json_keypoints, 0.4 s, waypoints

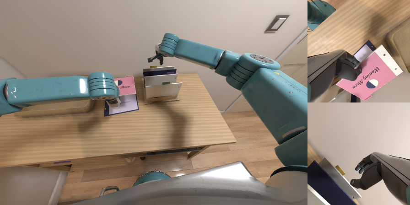R 712 -169 218, 33 -15 -93, 94 4 33, 31, tips 15 24 124, 21 70 126, 4 70 126. L 535 107 176, 94 3 -35, 35 0 94, 0, tips 18 -56 116, 21 -67 127, 4 -69 125. Base. Head -11 52. Camera 146 -15 546, 61 -12 -79, -20 -98 0
{"right": {"points": [672.8, -151.1, 330.0, 687.8, -169.9, 209.7, 736.3, -168.0, 226.4], "thumb": [15.0, 23.5, 124.5], "index": [21.4, 69.6, 125.6], "middle": [4.0, 70.0, 125.6]}, "left": {"points": [422.8, 103.8, 217.9, 538.6, 106.9, 185.2, 531.6, 106.9, 166.4], "thumb": [18.3, -55.8, 116.1], "index": [21.4, -67.4, 126.9], "middle": [4.0, -69.3, 125.4]}, "base": [0.0, 0.0, 0.000], "head": [-0.200, 0.903]}

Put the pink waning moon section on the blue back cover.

{"right": {"points": [687.7, -144.3, 317.0, 696.3, -165.3, 196.4, 745.8, -167.6, 211.4], "thumb": [15.0, 23.0, 124.4], "index": [21.4, 69.7, 125.6], "middle": [4.0, 70.5, 125.7]}, "left": {"points": [429.8, 108.9, 144.4, 545.6, 113.1, 111.7, 538.6, 113.0, 93.0], "thumb": [20.3, -68.0, 107.5], "index": [21.3, -53.8, 123.3], "middle": [4.2, -64.9, 123.9]}}
